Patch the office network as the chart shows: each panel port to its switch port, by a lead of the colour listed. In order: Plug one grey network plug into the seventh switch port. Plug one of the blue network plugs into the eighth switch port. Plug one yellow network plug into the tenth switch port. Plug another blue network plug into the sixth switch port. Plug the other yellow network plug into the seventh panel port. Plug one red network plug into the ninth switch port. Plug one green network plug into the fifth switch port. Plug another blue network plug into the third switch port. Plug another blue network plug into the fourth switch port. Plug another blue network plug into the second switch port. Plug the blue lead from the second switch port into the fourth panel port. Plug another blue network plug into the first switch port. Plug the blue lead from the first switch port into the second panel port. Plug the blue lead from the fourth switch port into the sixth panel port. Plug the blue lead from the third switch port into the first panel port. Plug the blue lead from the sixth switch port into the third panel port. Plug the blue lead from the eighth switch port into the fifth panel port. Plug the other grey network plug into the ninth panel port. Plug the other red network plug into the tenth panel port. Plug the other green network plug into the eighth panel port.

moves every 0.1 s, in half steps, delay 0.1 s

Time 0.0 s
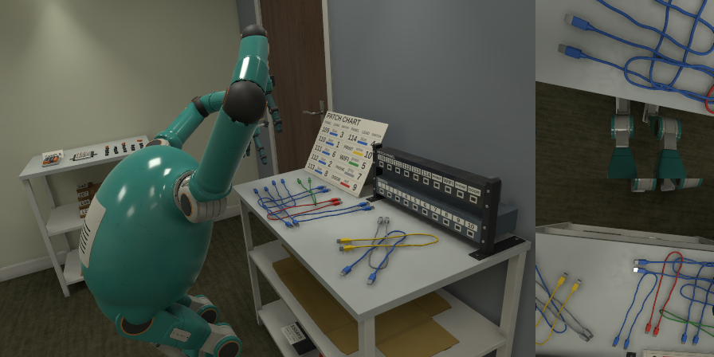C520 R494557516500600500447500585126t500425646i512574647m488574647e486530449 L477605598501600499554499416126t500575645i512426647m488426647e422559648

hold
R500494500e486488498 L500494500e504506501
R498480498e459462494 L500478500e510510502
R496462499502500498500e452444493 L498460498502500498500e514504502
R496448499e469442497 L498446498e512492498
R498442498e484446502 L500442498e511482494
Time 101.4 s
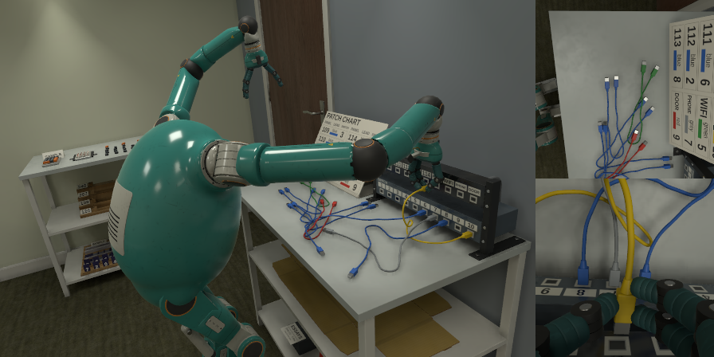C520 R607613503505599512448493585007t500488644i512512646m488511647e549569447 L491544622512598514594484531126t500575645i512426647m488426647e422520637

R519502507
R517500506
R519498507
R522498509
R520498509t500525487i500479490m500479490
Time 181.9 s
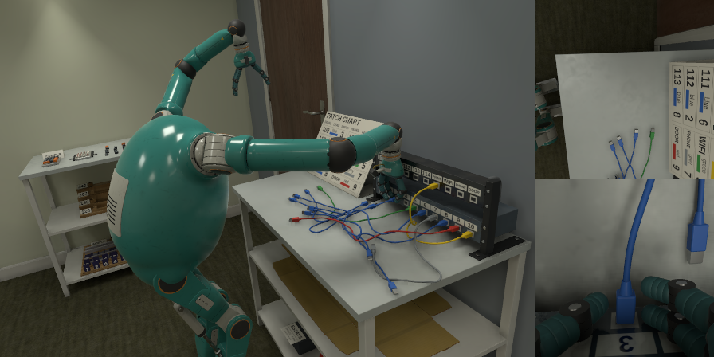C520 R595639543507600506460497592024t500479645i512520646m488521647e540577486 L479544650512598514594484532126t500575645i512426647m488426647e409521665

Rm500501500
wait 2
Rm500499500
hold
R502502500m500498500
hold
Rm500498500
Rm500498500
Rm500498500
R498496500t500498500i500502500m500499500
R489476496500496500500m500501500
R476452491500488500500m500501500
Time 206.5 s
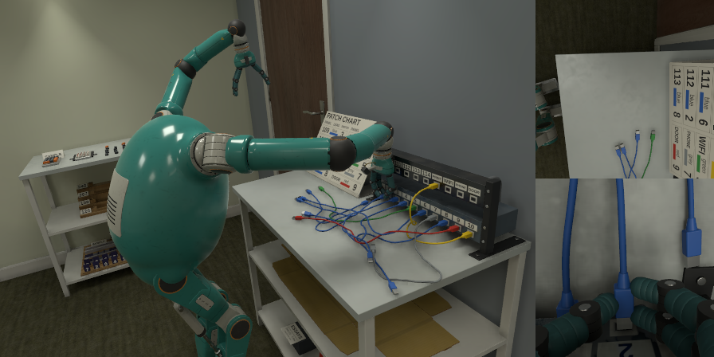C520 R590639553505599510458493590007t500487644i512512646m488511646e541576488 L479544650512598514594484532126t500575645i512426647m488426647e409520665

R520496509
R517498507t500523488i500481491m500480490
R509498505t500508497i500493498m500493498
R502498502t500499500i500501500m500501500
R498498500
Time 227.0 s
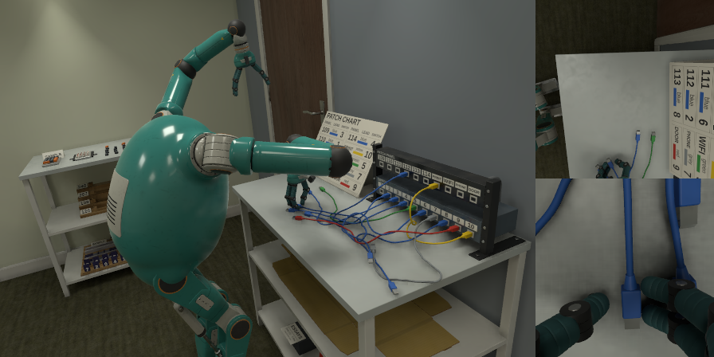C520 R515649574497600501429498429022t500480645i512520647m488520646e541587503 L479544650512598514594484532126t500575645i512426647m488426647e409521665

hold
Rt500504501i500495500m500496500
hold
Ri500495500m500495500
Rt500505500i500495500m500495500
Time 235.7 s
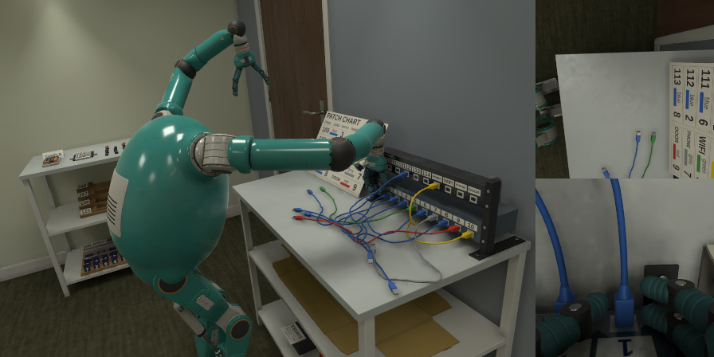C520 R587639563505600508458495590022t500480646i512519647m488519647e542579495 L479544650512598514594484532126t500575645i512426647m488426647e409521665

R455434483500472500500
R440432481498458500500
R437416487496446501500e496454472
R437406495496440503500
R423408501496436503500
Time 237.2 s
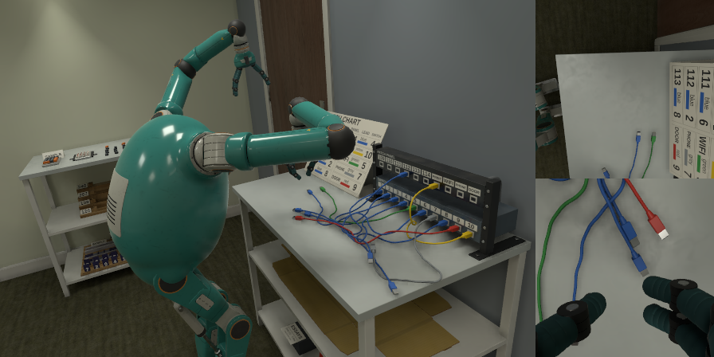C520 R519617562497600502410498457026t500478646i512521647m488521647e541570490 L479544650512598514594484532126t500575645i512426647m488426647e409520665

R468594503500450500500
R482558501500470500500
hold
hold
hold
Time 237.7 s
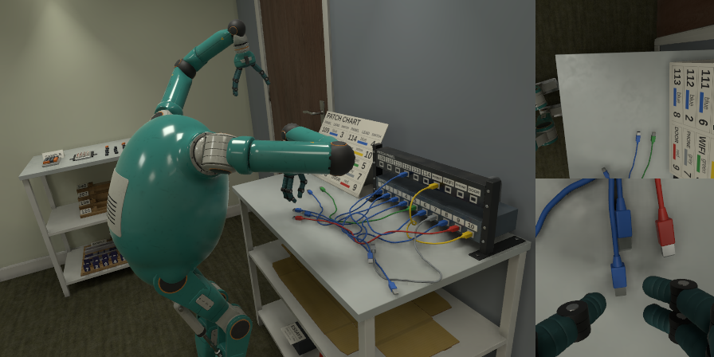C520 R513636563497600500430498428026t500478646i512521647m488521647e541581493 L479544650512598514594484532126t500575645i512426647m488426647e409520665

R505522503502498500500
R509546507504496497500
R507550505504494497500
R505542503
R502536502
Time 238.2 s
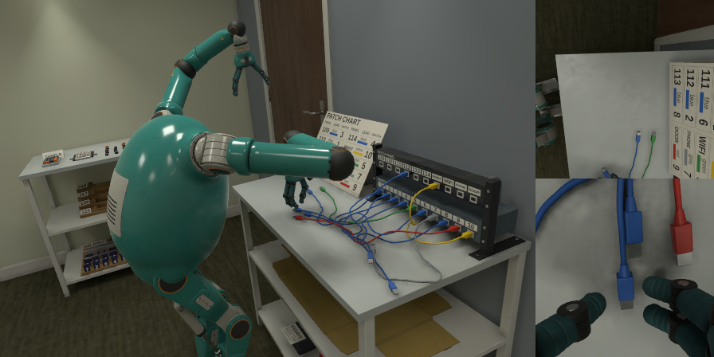C520 R514645563498600502433500426026t500478646i512521647m488521647e540586492 L479544650512598514594484532126t500575645i512426647m488426647e409520665

R502528500
R500516500
R500506500
Rt500505500i500496500m500495500
hold
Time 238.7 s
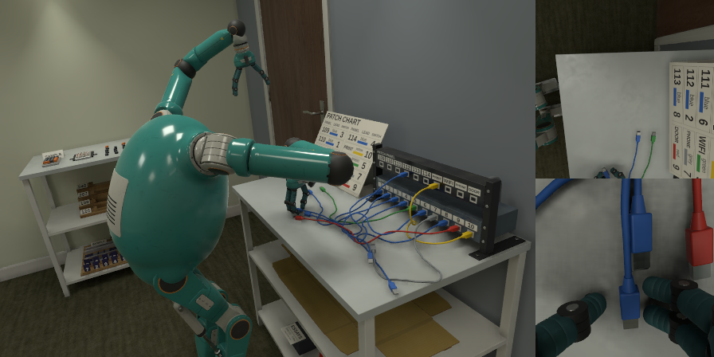C520 R514649564499600502433501426026t500478645i512521646m488521647e540588492 L479544650512598514594484532126t500575645i512426647m488426647e409520665

Rt500505500i500496500m500495500
Rt500505500i500496500m500495500
Rt500505500i500496500m500495500
Rt500505500i500496501m500495500
Rt500505500i500496501m500495500
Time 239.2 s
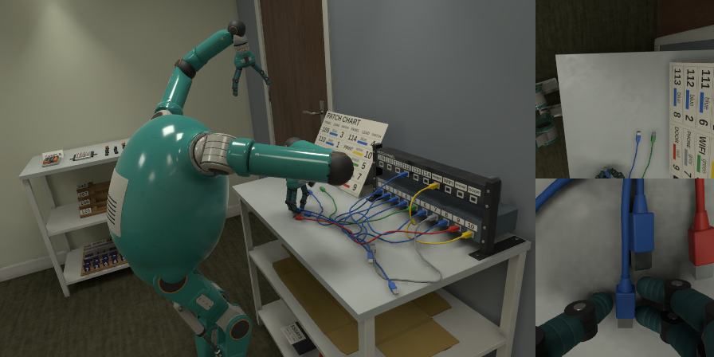C520 R515649564499600503433501426013t500484646i512515646m488513647e540588492 L479544650512598514594484532126t500575645i512426647m488426647e409520665

Rt500501500i500495500m500499500
Rt500507497i500496498m500495498
Rt500520490i500487494m500485493
Rt500531482i500478489m500477488
Rt500532480i500476488m500474486
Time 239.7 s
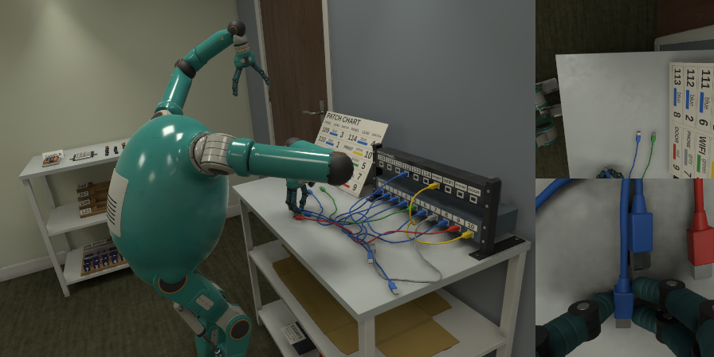C520 R515649564499600502433501426008t500486645i512513646m488511646e540588492 L479544650512598514594484532126t500575645i512426647m488426647e409520665

Rt500531481
hold
hold
R508474497500508500500e505478495
R517446495500518502500
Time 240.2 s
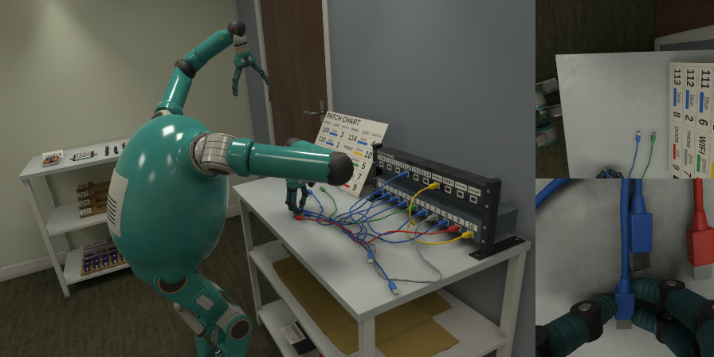C520 R515648563499600502431501428007t500487644i512513646m488511646e540587492 L479544650512598514594484532126t500575645i512426647m488426647e409521665

R537436490503538504500
R554442484503558504500
R564450480503566504500
R570456479505568503500
R572462479505568503500
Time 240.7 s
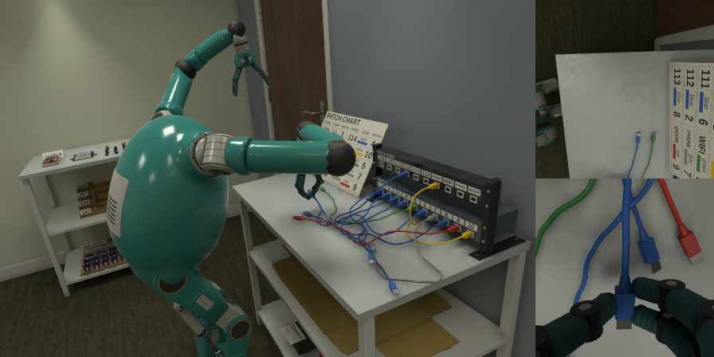C520 R529632559498600507404500470007t500487644i512513646m488511646e539576481 L479544650512598514594484532126t500575645i512426647m488426647e409521665

R572464479505568503500
R572464479506568501500
R574464479506568501500
R574464479506568499500
R572464479506566499500e491476483
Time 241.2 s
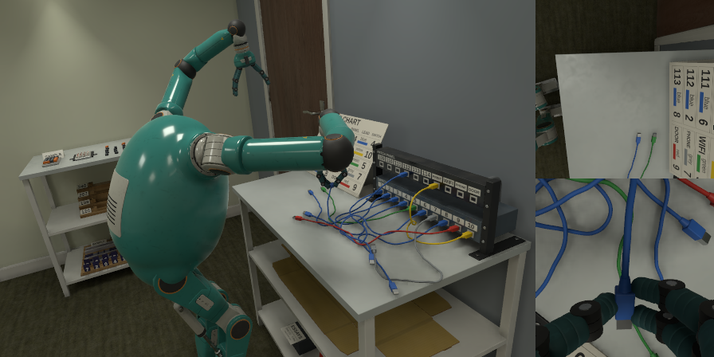C520 R549623553502599513406498534007t500487644i512513646m488511646e536570473 L479544650512598514594484532126t500575645i512426647m488426647e409521665

R572462479506566499500e492474485
R572464481506566497500
R578466482503568495500
R581470486503564495500
R583480500504548497500
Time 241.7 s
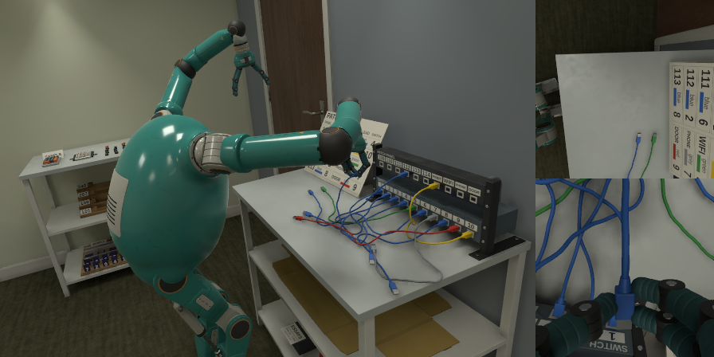C520 R570613548512598513443496582007t500487644i512513646m488511646e535565472 L479544650512598514594484532126t500575645i512426647m488426647e409520665

R579494512502528498500
R568504520500514498500
R550510521
R526508512
R509504503
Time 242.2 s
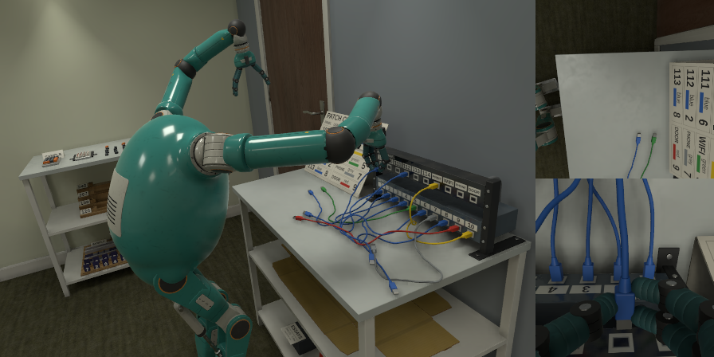C520 R586613551514598512455496589007t500487644i512513646m488511646e539568481 L479544650512598514594484532126t500575645i512426647m488426647e409520665

hold
hold
R513500504499500506500
R523498507498500510500
R520498509497498509500
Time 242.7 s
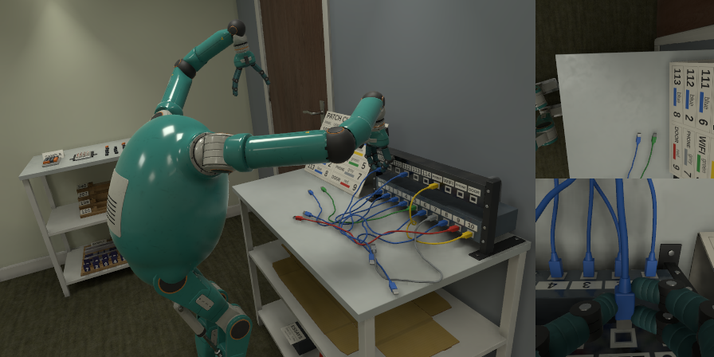C520 R588613552511599511455495589007t500487644i512513646m488511646e540569485 L479544650512598514594484532126t500575645i512426647m488426647e409520665

R515500508
R517498507
R520498509
R520500509t500530483i500475488m500474486
R518500509t500523488i500481491m500480490
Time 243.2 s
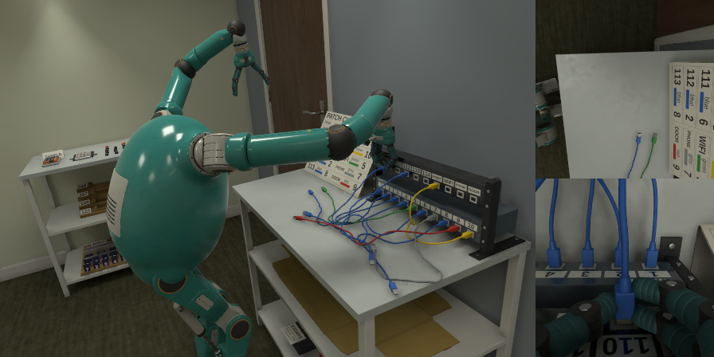C520 R592613553508599510455495589007t500487644i512513646m488511646e541569491 L478544650512598514594484531126t500575645i512426647m488426647e409520665

R509500505t500508497i500493498m500493498
R500500500t500499500i500501500m500501500
R498500500
R496500499
R493500497
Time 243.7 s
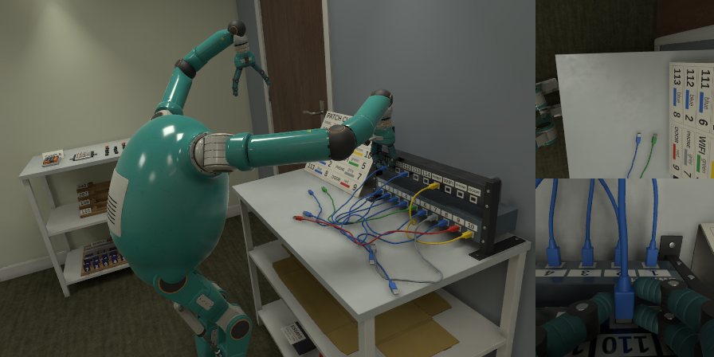C520 R591613553509599510455495589012t500485645i512514646m488513646e541569489 L479544650512598514594484532126t500575645i512426647m488426647e409520665

R491500497
Rt500502499
hold
Rt500502499i500499500
R498500500t500499501i500497501m500501500
hold
Ri500496500
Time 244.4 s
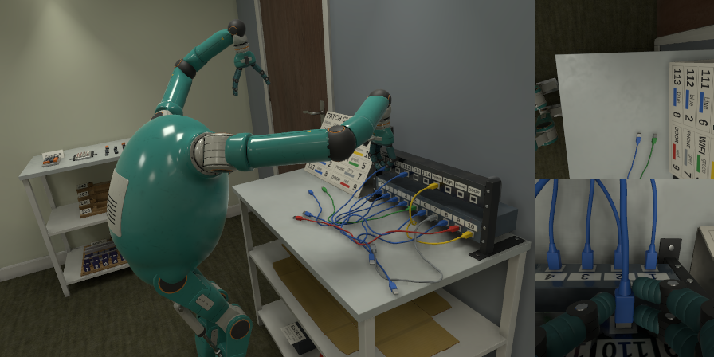C520 R590613553509599510455495589012t500484645i512513647m488513647e541569488 L479544650512598514594484532126t500575645i512426647m488426647e409520665

Ri500495500
Ri500494500
Rt500510496i500493497m500493498
Rt500517492i500489494m500488495
hold
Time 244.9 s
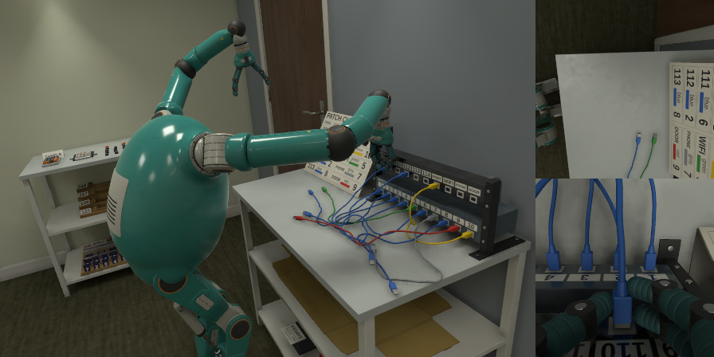C520 R590613553509599510455495589009t500485645i512509647m488512646e541569488 L479544650512598514594484532126t500575645i512426647m488426647e409520665

R507500503t500519491i500486493m500487494
R517500507t500522489i500483492m500484493
R522498509t500525487i500481490m500482492
R522500509t500527485i500478489m500480491
R509500505t500530482i500476487m500477488e500492502
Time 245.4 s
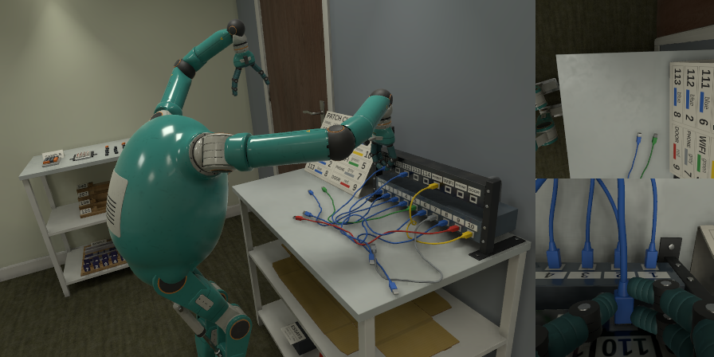C520 R592613553509599510455495589007t500487644i512509646m488511646e541570490 L478544650512598514594484531126t500575645i512426647m488426647e409520665

R498500498t500531481i500475486m500476488
R493500497
hold
Rt500528484i500477488m500479489
R496500499t500531482i500475487m500476488
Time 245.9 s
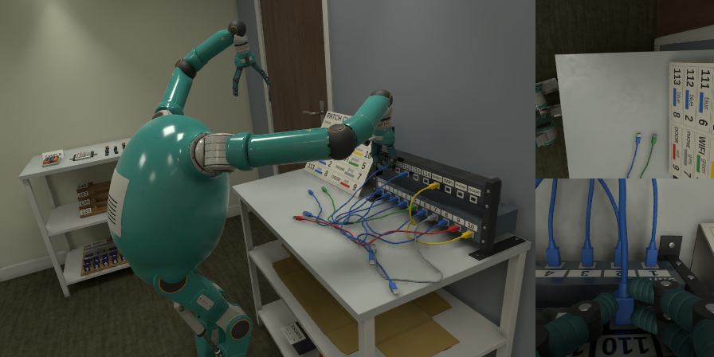C520 R591613553510599511455495589006t500487644i512509646m488511646e541569489 L479544650512598514594484532126t500575645i512426647m488426647e409520665

hold
Rt500528484i500478489m500479490
Rt500515492i500490494m500490495
Rt500499500i500504500m500503500
Rt500493501i500509500m500508501
Rt500492501i500510501m500508501
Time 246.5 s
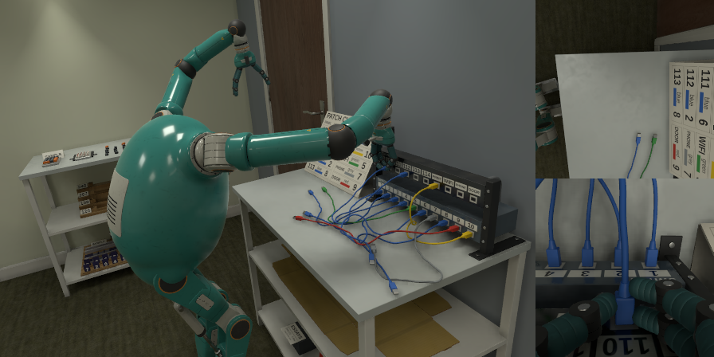C520 R591613553509599511455495589012t500485645i512513646m488514646e541569489 L479544650512598514594484532126t500575645i512426647m488426647e409520665

Rt500493501i500507501
Rt500498500i500503500m500502500
hold
Rt500501500
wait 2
R489474496500496500500t500498500i500502500m500502500
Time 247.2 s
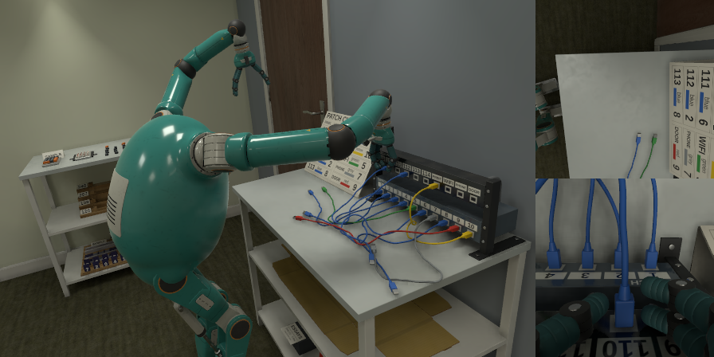C520 R591613553509599510455495589023t500480645i512520646m488519646e541569489 L479544650512598514594484532126t500575645i512426647m488426647e409520665

R472452492500490500500
R449448496498478500500i500501500
R428460507496466503500
R418478535496460503500
R416496563496458503500
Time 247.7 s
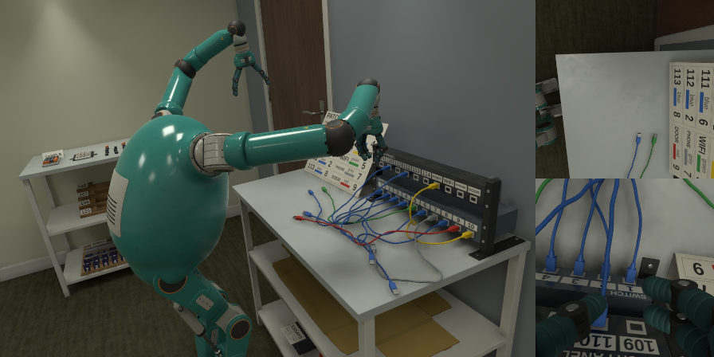C520 R576603555507599511435496576026t500478645i512521646m488521647e540565485 L479544650512598514594484531126t500575645i512426647m488426647e409520665

R417504579497458505500e512504553
R418504585496458503500e512504563
R418504583496456503500e508506570
R416504584498456502500e505506574
R414510586498456500500e502508581
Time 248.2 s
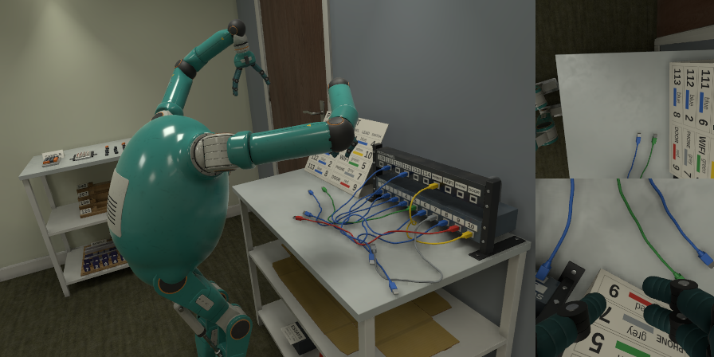C520 R553604578500600509410496544026t500478645i512521646m488521647e542566502 L479543650512598514594484531126t500575645i512426647m488426647e409520665

R416520586496454501500e497512587
R423538580496450501500
R434564569496448501500
R449590550496452501500
R465600536498456498500
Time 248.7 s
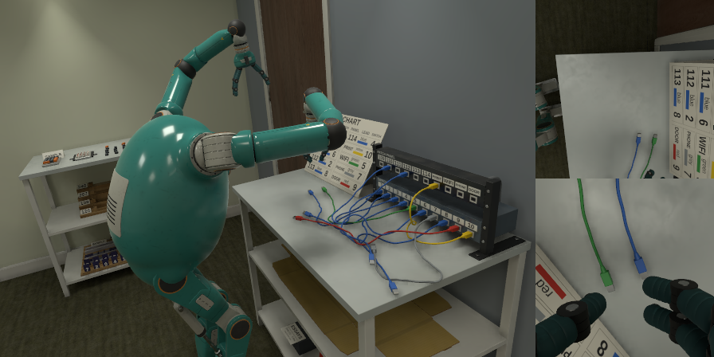C520 R534618598497600504400497500026t500478645i512521646m488521647e540574523 L479544650512598514594484532126t500575645i512426647m488426647e409521665

R476604526498460498500
R479592521500466500500
R488556514500480500500
R497518505
R500500500
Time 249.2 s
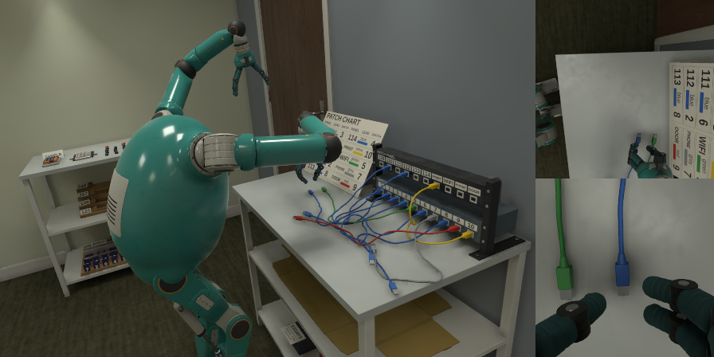C520 R529636603497600502403498476026t500478645i512521646m488521647e538583528 L479544650512598514594484532126t500575645i512426647m488426647e409521665

hold
R502504500502500500500
R504524499506500501500
R504544497510500502500e504520475
R503548495509500503500
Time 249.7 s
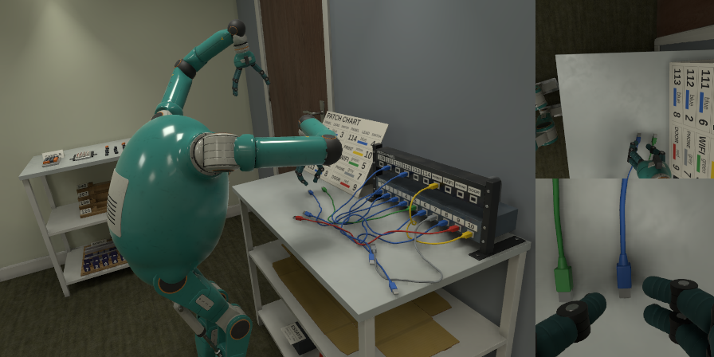C520 R530641602497600506403498476026t500478645i512521646m488521647e539586525 L479544650512598514594484532126t500575645i512426647m488426647e409521665

R504544497507500503500
R502536500
R502530500
R500516502
hold
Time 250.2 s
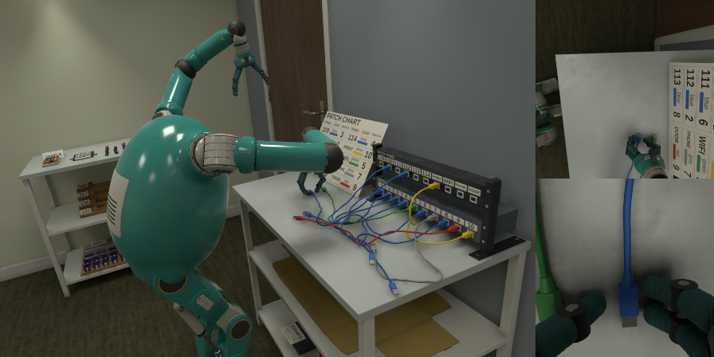C520 R531649602496600509403498476026t500478645i512521646m488521647e538590523 L479544650512598514594484532126t500575645i512426647m488426647e409521665

Rt500504500i500496500m500495500
hold
Rm500495500
Rt500504500i500496500m500495500
Rm500495500
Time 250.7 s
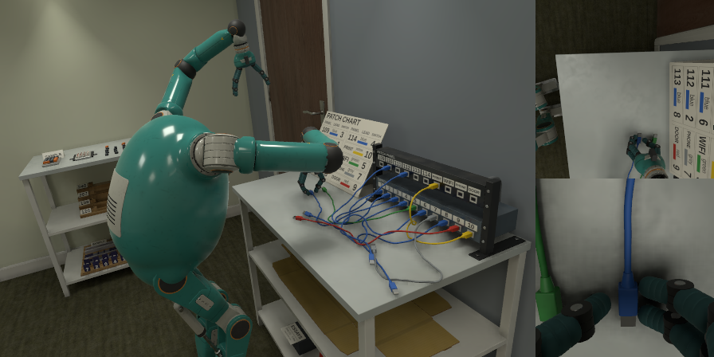C520 R531649602496600509403498476018t500482645i512518646m488516647e538590523 L479544650512598514594484532126t500575645i512426647m488426647e409521665

Rt500504501i500496501m500495500
Rt500504501i500496501m500495500
Rt500504500i500496500m500495500
Rt500500499i500495500m500500499
Rt500508497i500495498m500494497
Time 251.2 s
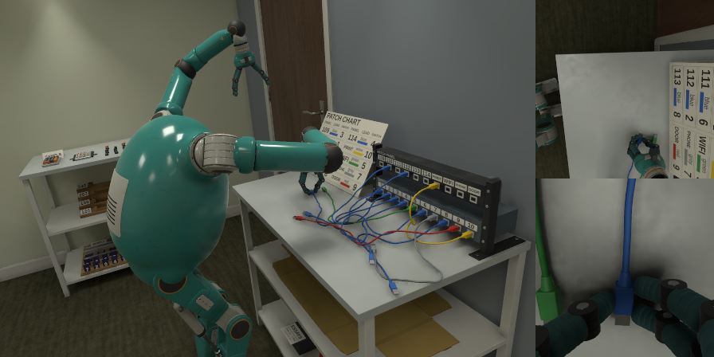C520 R531649602496600509403498476012t500484646i512514647m488512647e538590523 L479544650512598514594484532126t500575645i512426647m488426647e409521665

Rt500520491i500486494m500484493
Rt500531482i500478489m500476488
Rt500533480i500475488m500473486
hold
Rt500531481
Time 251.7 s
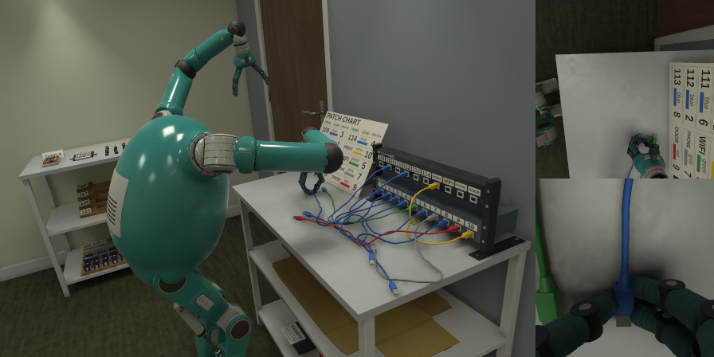C520 R531649602496600509403498476007t500487645i512512646m488511646e538590523 L479544650512598514594484532126t500575645i512426647m488426647e409521665

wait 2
R497476496500496500500
R493446493500490500500
R481424485498486498500
R468420475496484499500
R452418467498480498500
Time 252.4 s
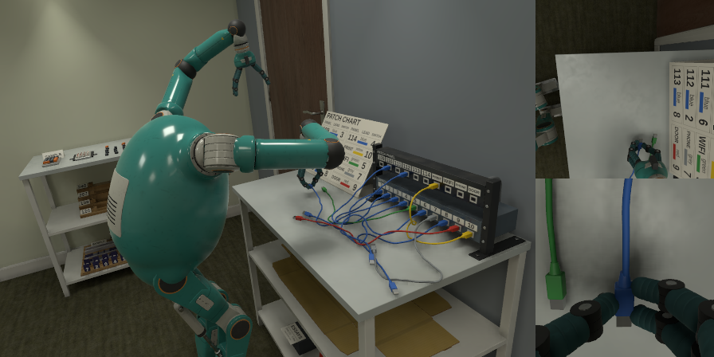C520 R528638600496600507405498468007t500487645i512513646m488511646e540583521 L479544650512598514594484532126t500575645i512426647m488426647e409521665

R441424458498478498500
R424442451496478501500
R409462447494478501500
R399484445496478499500e500488502
R397506447496478499500
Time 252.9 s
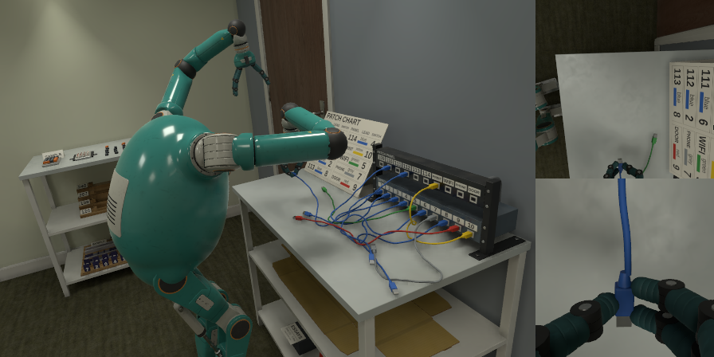C520 R508621588496600505413499450007t500487645i512513646m488511646e541577519 L479544650512598514594484532126t500575645i512426647m488426647e409521665

R404532456496478501500
R414554466496478501500
R435568482496480501500
R454574493498482500500
R467572499498486500500
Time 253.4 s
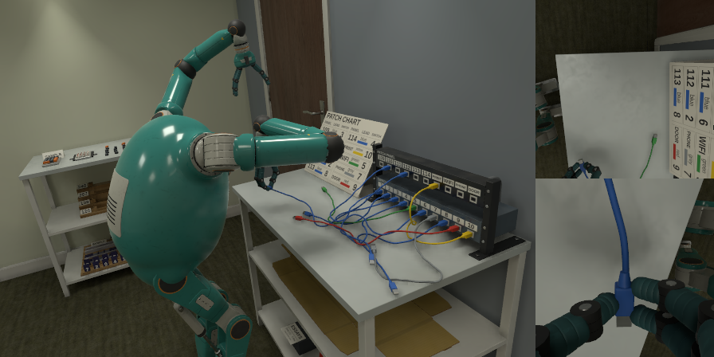C520 R486631579496600501424498435007t500487645i512513646m488511646e539583525 L479544650512598514594484532126t500575645i512426647m488426647e409521665

R478564499500490500500
R488552500
R496542501
R500524502500500500500
R500508500
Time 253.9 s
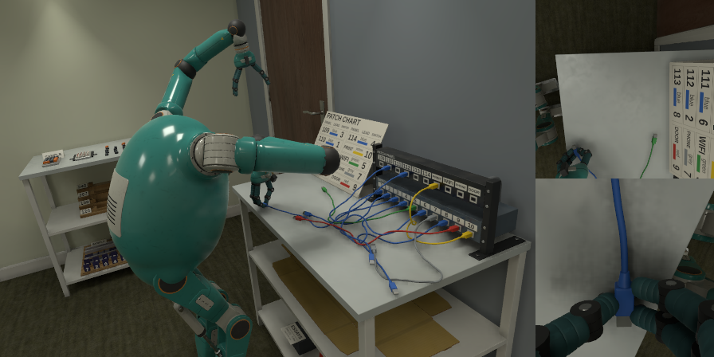C520 R481648579497600500429498430007t500487644i512513646m488511646e536594526 L479544650512598514594484532126t500575645i512426647m488426647e409521665

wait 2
R500500500t500524488i500481492m500479490
Rt500508497i500493498m500492498
Rt500499500i500501500m500501500
Rt500498500i500502500m500502500
Rt500497499i500503499m500503499
